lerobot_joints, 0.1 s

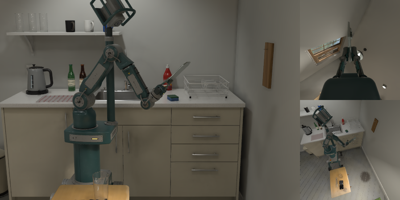R joints -77 29 121 3 -106 82, 153 547 503, 20 66 72, -30 -66 69, 6. Base. Camera 2126 636 810, -97 -10 -21, -10 99 0
{"j1.pos": -77.4, "j2.pos": 28.7, "j3.pos": 120.7, "j4.pos": 3.3, "j5.pos": -105.7, "j6.pos": 82.3, "grip.pos": 8, "forward.pos": 0.0, "left.pos": 0.0, "turn_left.pos": 0.0}

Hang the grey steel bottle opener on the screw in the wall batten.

{"j1.pos": -82.0, "j2.pos": 27.1, "j3.pos": 119.4, "j4.pos": 6.3, "j5.pos": -106.0, "j6.pos": 82.2, "grip.pos": 0, "forward.pos": 0.0, "left.pos": 0.0, "turn_left.pos": 0.0}
